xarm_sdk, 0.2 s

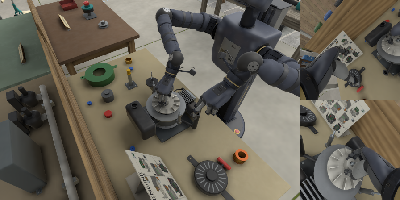R 559 68 913, 2 1 -100, 87 49 2, 30, tips 16 25 124, 26 69 125, 6 72 124, -10 43 56, -22 42 51. L 517 300 1075, 1 0 -100, -100 3 -1, 96, tips 15 12 123, 23 -106 124, 6 -106 125, -10 -40 66, -21 -39 60. Base. Camera 880 588 1639, -26 -59 -76, -89 45 -4
right.set_servo_cartesian([558.8, 67.9, 912.8, 179.0, -0.1, 119.0])
right.set_gripper_position(270)
right.move_thumb(15.8, 25.0, 123.7)
right.move_index(25.6, 69.4, 124.9)
right.move_middle(6.2, 71.6, 124.3)
right.move_ring(-10.5, 43.2, 55.5)
right.move_little(-22.2, 42.1, 50.7)
left.set_servo_cartesian([517.2, 299.8, 1075.0, -179.6, 0.0, -91.9])
left.set_gripper_position(850)
left.move_thumb(15.1, 12.3, 123.0)
left.move_index(23.2, -105.6, 124.3)
left.move_middle(5.9, -106.2, 125.3)
left.move_ring(-10.2, -39.8, 66.2)
left.move_little(-21.1, -39.1, 59.9)
base.move(0.0, 0.0, 0.0)

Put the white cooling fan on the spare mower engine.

right.set_servo_cartesian([561.3, 66.0, 897.6, 179.6, 0.2, 119.0])
right.set_gripper_position(140)
right.move_thumb(20.5, 69.6, 102.6)
right.move_index(21.4, 46.7, 117.7)
right.move_middle(5.4, 49.6, 115.4)
right.move_ring(-10.7, 43.5, 55.4)
right.move_little(-21.8, 42.1, 50.6)
left.set_servo_cartesian([520.5, 300.2, 1073.2, -179.8, 0.0, -91.9])
left.move_thumb(15.1, 12.0, 123.1)
left.move_index(22.6, -105.7, 124.2)
left.move_middle(5.5, -106.2, 125.3)
left.move_ring(-10.2, -39.9, 65.6)
left.move_little(-20.7, -39.1, 59.7)
